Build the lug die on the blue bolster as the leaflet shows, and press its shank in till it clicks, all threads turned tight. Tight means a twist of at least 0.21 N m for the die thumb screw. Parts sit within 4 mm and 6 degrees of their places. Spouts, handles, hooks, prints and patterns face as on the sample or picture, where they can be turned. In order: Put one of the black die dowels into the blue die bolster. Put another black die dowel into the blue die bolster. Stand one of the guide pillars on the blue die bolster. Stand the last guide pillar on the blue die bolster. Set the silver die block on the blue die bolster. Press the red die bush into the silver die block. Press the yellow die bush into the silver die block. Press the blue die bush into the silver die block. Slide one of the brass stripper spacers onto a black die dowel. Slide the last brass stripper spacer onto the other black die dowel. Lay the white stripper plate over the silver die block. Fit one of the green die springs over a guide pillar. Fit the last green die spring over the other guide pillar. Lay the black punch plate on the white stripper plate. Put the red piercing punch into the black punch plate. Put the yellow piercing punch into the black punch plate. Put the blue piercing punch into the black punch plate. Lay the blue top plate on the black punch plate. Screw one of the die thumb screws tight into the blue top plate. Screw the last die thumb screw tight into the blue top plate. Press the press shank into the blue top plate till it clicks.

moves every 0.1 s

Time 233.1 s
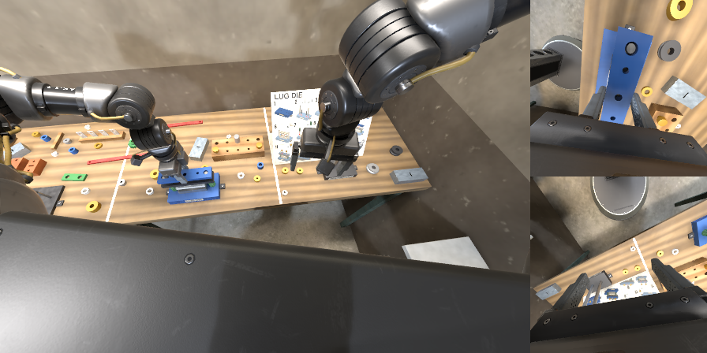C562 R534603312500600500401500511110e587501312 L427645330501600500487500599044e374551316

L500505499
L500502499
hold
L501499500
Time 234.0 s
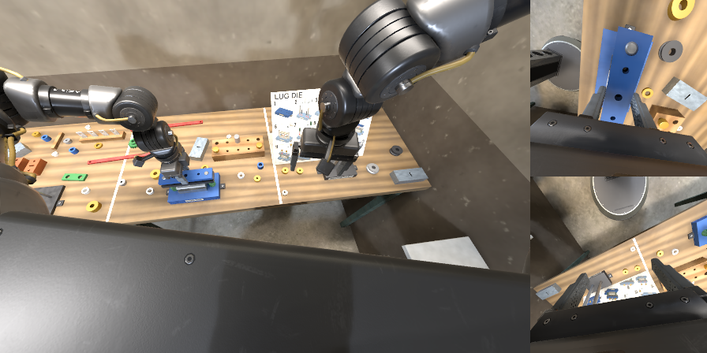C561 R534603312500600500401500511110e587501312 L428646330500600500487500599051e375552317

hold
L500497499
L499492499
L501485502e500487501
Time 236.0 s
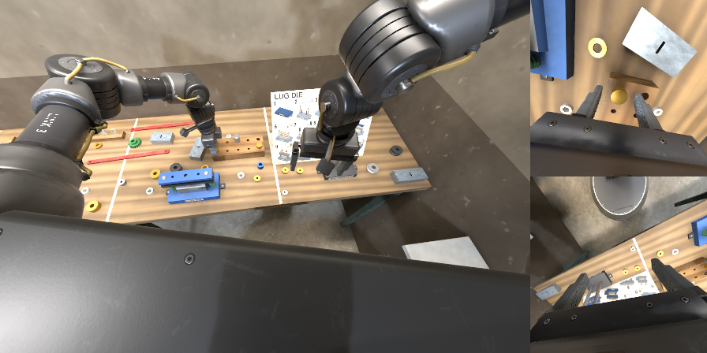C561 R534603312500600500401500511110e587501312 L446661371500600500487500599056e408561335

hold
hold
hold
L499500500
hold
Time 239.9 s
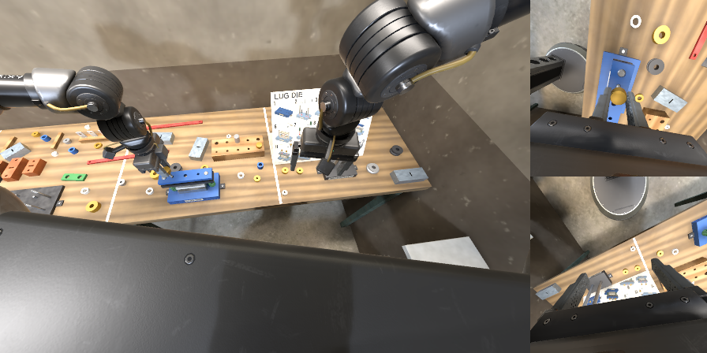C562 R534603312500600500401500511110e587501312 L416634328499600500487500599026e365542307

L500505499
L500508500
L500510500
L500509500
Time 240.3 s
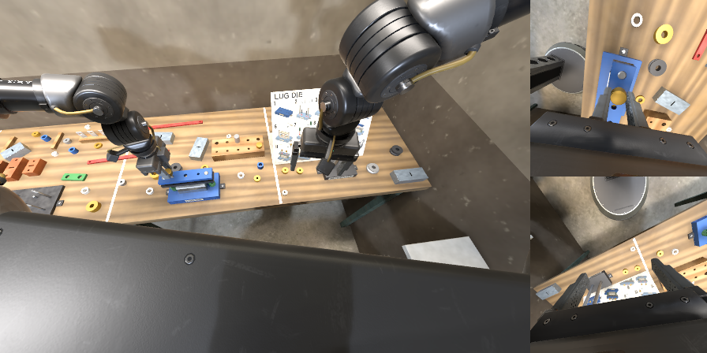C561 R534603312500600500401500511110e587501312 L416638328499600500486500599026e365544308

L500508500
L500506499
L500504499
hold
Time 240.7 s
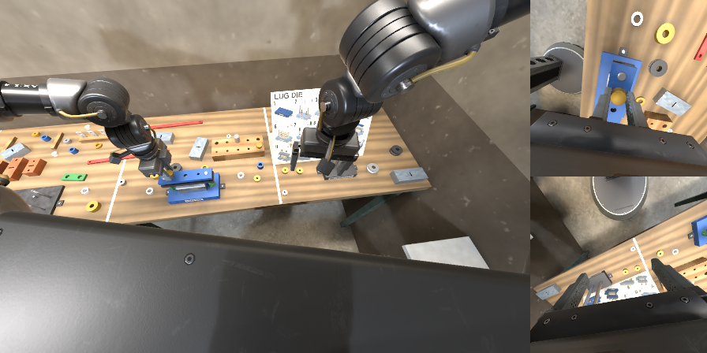C561 R534603312500600500401500511110e587501312 L416640328499600500487500599026e365545308

hold
hold
L500501500499521500500
L500501500499543500500e502497502
L500502500500554500500
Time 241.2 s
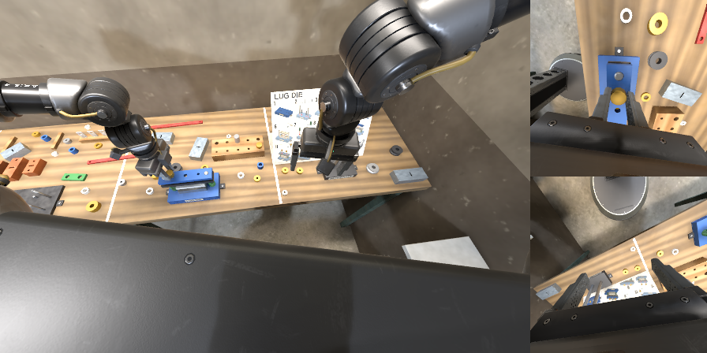C561 R534603312500600500401500511110e587501312 L416640328499600500515500599026e366545309

L500502500500555500500
L500501500499554500500
L500501500499554501500e501497502
L500501499500554501500
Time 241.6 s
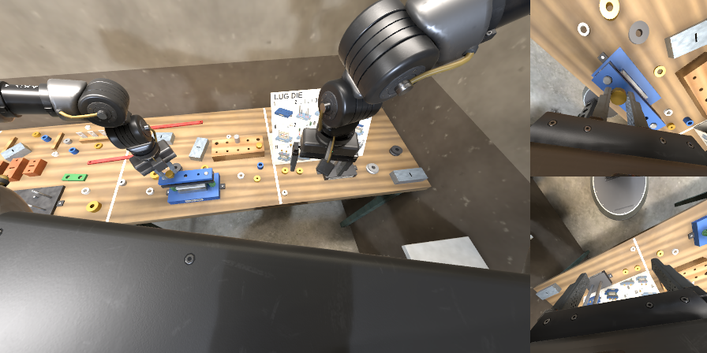C561 R534604312500600500401500511110e587502312 L416640329500600501580500560026e366545308

L500501499500554501500
L500501499500555500500
L500502499499555501500e500499501
L500502499500555501500
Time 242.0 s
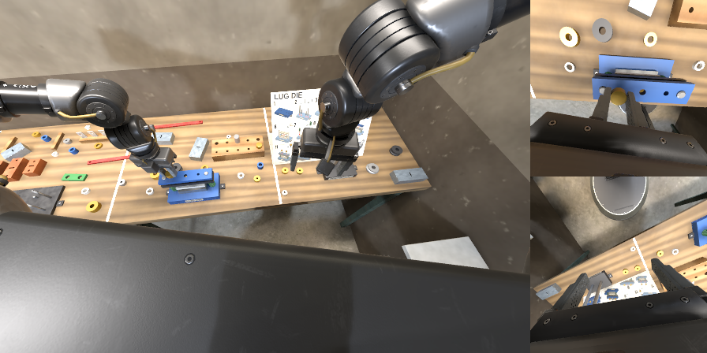C561 R534603312500600500401500511110e587502312 L416640329500600501600500497026e365544308

L499501499500554500500e501499500
L499501499500554500500
L499501499500555500500
L499501499500555501500e500497501
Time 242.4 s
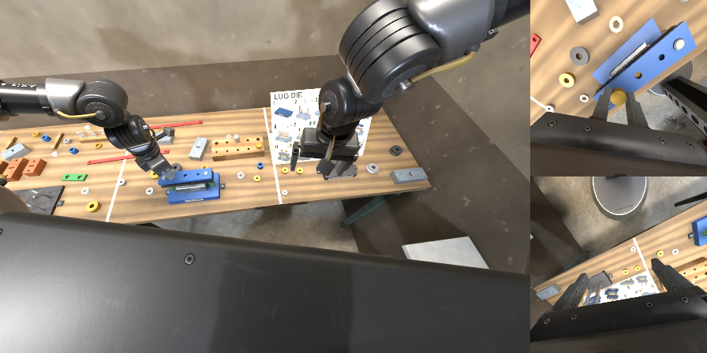C561 R534603312500600500401500511110e586501312 L416640328501600501562500421026e365544308

L499501499500554501500
L499501500500554500500
L499501500500554500500
L499501500500554500500e502496502
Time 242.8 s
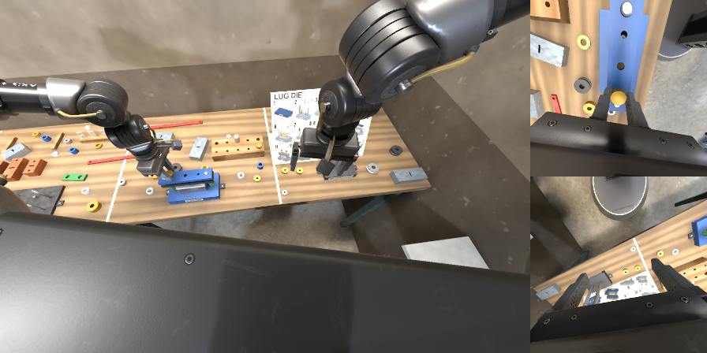C561 R534603312500600500401500511110e586502312 L416640328501600500490500400026e365544308

L499501500500555500500
L499501500501555500500
L499501500501551500500
L499501500500533500500
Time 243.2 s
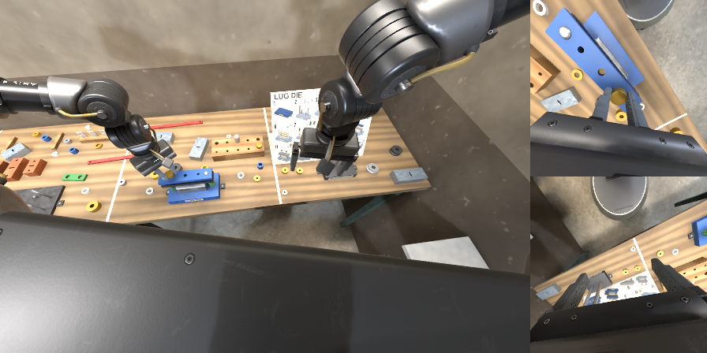C561 R534603312500600500401500511110e586502312 L416640328501600499424500435026e366543309

L499501500500513500500
hold
hold
L499502501500500500511
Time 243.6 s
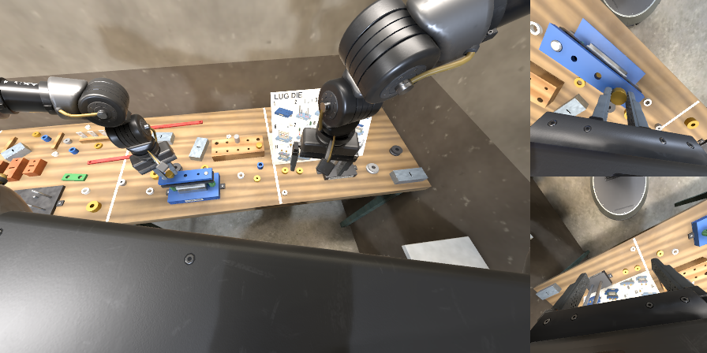C561 R534603312500600500401500511110e586501312 L416640328501600499417500444026e366543309

hold
hold
L500500500
L501499499500496500500
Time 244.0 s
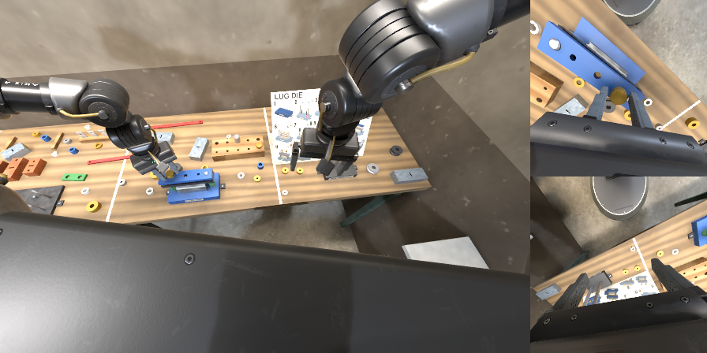C562 R534603312500600500401500511110e587501312 L416641328501600499417500444037e366543309

L501499499500478500500
L501499499500458500500e499498499
L500499500500447500500
L500499500500446500500
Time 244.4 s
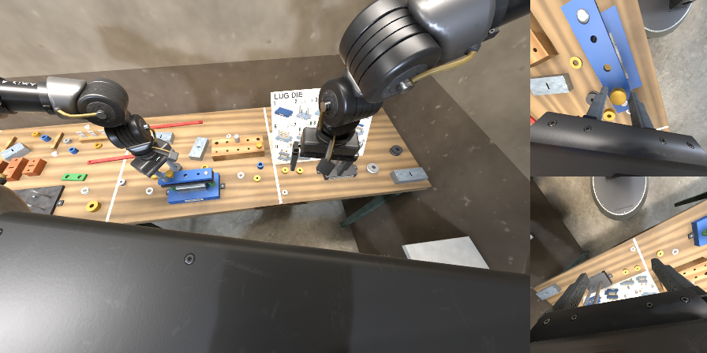C561 R534603312500600500401500511110e587501312 L416640328501600499462500408037e366542309

L500499500500446500500
L500500500500446500500e499500499
L500500500500446501500
L501499500500445501500
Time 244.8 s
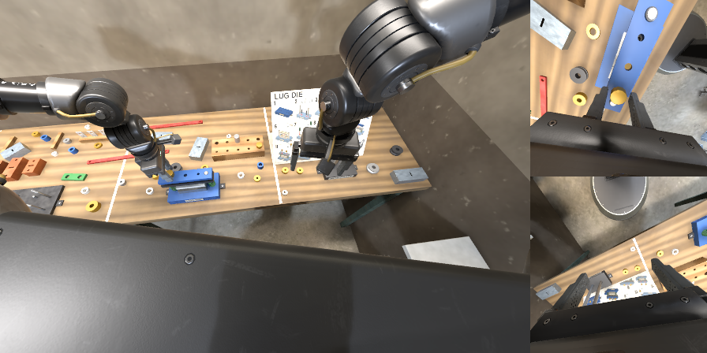C561 R534603312500600500401500511110e587501312 L416640328501600500536500407037e366543308

L501499500500445500500
L500500500500445500500e500500500
L499500500500445500500
L500500501501446500500
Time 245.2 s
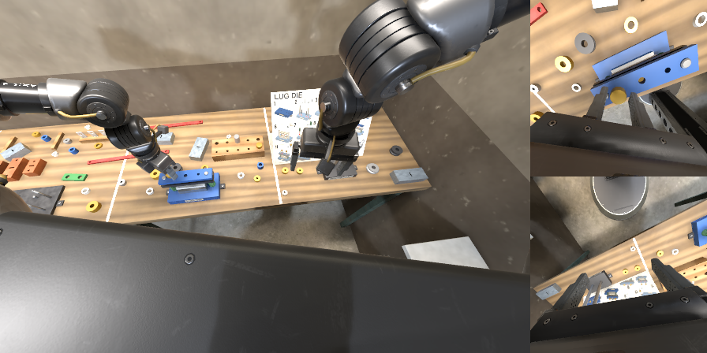C561 R534603312500600500401500511110e587501312 L416640328500600501591500459037e366544308

L500500500500446500500
L500500500500446500500e501499501
L500500500500445500500
L500500500500445501500
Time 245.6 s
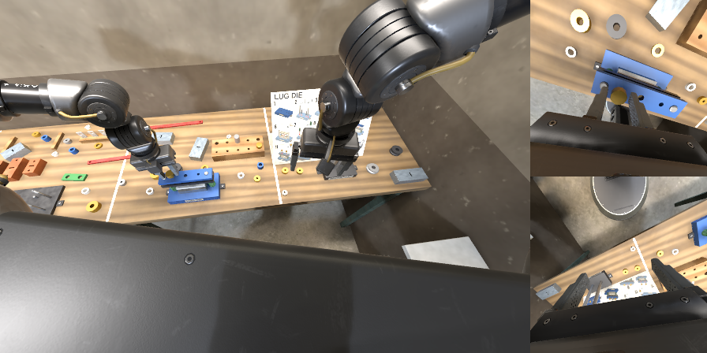C561 R534603312500600500401500511110e587501312 L416640328500600501594500535037e366544308

L500500499500446500500
L500500499500446500500e501499501
L500499500500445500500
L500499501500445500500
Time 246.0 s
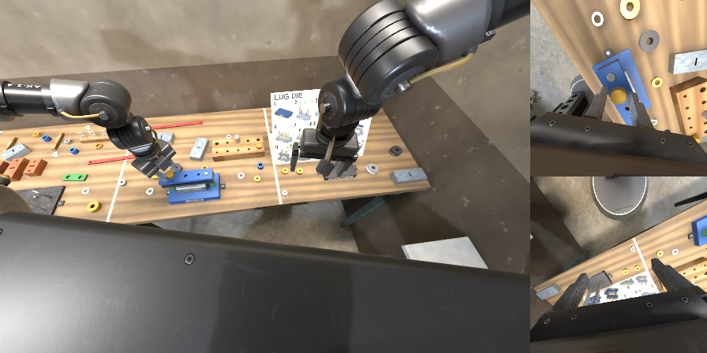C561 R534604312500600500401500511110e587502312 L416641328499600500542500591037e366545309

L500500499500445500500
L500500499500446500500e501501500
L500500500500446500500
L500500500500446500500
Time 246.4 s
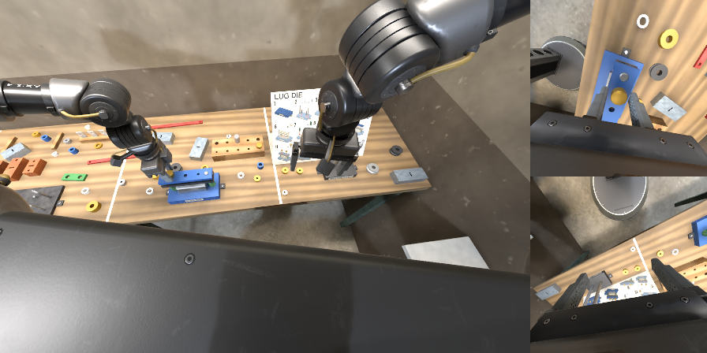C561 R534603312500600500401500511110e587502312 L416640328499600500477500597037e366545309

L501499500500445500500e500499500
L500500499500446500500
L500500500500446500500
L500500500500445500500
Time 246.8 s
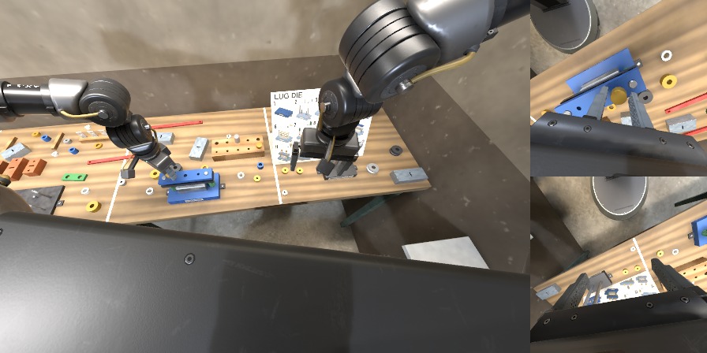C561 R534603312500600500401500511110e587501312 L416640328499600499411500545037e366546308

L500500500500445500500e500501499
L501500500500449500500
L501500500500467500500
hold
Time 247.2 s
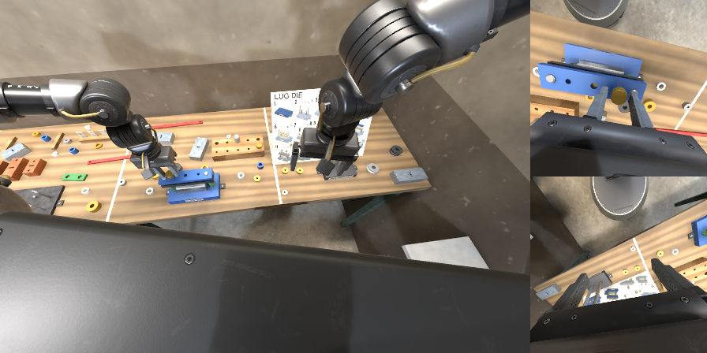C561 R534603312500600500401500511110e587501312 L416640328500600499401500488037e366546308

hold
hold
L500499499500500499463
hold
L500500500500500500500
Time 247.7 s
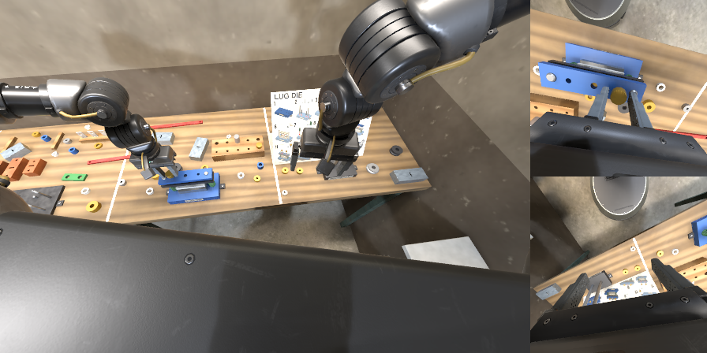C561 R534603312500600500401500511110e587501312 L416640328501600499401501488027e365546308

hold
hold
hold
L500500500500512500500
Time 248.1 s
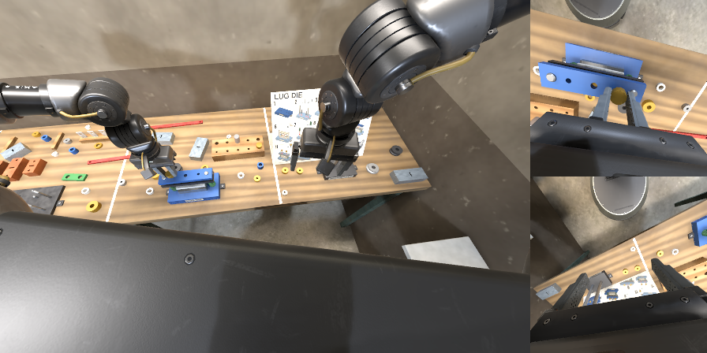C561 R534603312500600500401500511110e587501312 L416640328501600499401500489026e365546308

L500500500500532500500
L500500500500547500500e504497503
L500500500500553500500
L500500500500554500500
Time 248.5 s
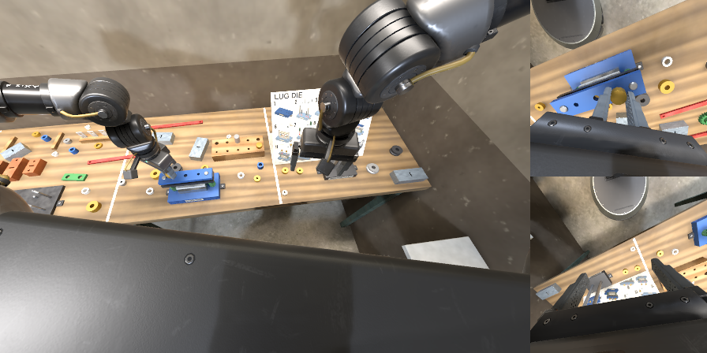C561 R534603312500600500401500511110e587501312 L416640328500600499415501552026e365546308

L500500500500555500500
L501500500500554500500e501496502
L501500500500554500500
L501500500500554500500
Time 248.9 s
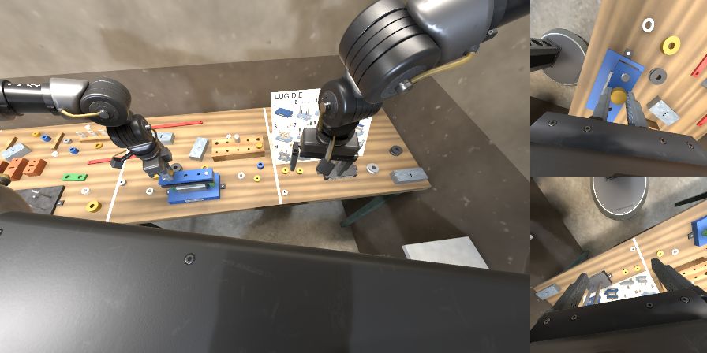C561 R534603312500600500401500511110e587501312 L416640328499600499475501597026e366545309

L501500500500554500500
L501500500500555500500e499498500
L501500500500554500500
L501500499500554500500
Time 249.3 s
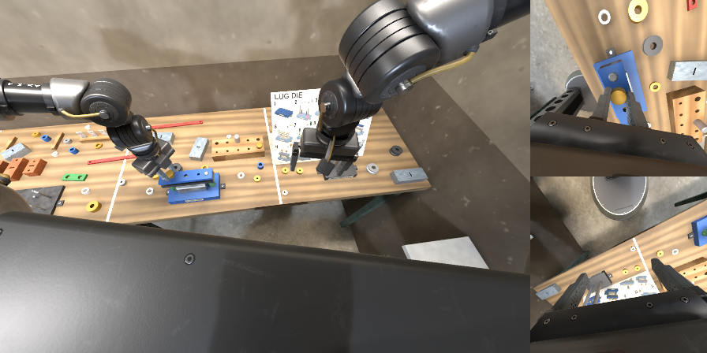C561 R534603312500600500401500511110e587502312 L416640328499600500550501587026e366545309

L501500499500555499500e500498499
L501500499500554499500
L501500499500554500500
L501500499500554500500
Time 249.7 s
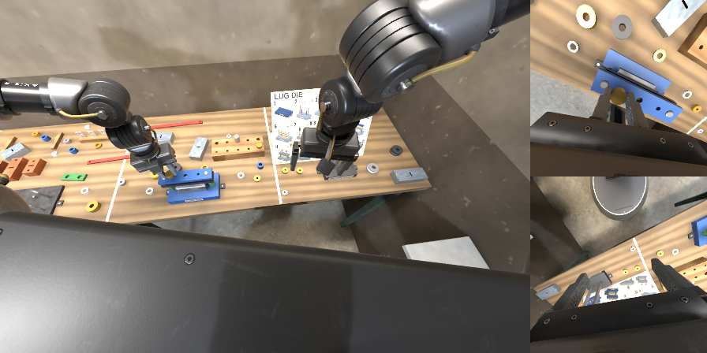C561 R534603312500600500401500511110e587501312 L416640328499600501596501527026e366544309

L501500499500554500500e499499499
L500500499500554500500
L500500499499554500500
L500500499499555500500e500498500
